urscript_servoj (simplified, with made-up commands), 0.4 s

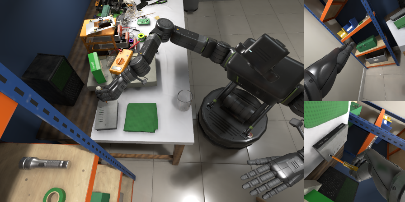R joints 149 60 -111 92 47 -48 -21, 761 -437 885, 60 -74 -31, 75 65 -11, 14, tips 16 31 124, 22 59 125, 4 60 124, -12 59 121, -27 58 110. L joints 138 74 -75 128 77 -64 42, 558 227 879, 39 -14 -91, -85 31 -42, 30, tips 56 -104 75, 27 -144 97, 5 -154 101, -18 -145 98, -39 -121 88. Torso joints 22. Camera 847 72 1530, -30 -42 -86, -74 67 -7
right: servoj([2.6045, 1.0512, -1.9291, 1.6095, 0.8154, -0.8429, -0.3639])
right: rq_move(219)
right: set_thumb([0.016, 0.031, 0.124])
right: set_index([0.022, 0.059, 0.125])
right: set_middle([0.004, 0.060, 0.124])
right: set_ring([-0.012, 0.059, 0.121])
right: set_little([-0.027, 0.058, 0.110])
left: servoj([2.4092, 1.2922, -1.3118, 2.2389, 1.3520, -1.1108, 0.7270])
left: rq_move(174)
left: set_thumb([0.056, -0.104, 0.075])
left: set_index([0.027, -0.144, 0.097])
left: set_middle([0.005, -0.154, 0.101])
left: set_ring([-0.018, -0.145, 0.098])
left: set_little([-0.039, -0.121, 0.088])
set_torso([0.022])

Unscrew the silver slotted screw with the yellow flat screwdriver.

right: servoj([2.6218, 1.1532, -1.9370, 1.5874, 1.1245, -0.5924, -0.7588])
right: rq_move(255)
right: set_thumb([0.021, 0.075, 0.100])
right: set_index([0.020, 0.033, 0.111])
right: set_middle([0.004, 0.051, 0.120])
right: set_ring([-0.011, 0.053, 0.119])
left: servoj([2.4105, 1.2901, -1.3110, 2.2371, 1.3525, -1.1127, 0.7265])
left: set_thumb([0.055, -0.103, 0.074])
left: set_middle([0.005, -0.155, 0.100])
left: set_little([-0.040, -0.123, 0.085])
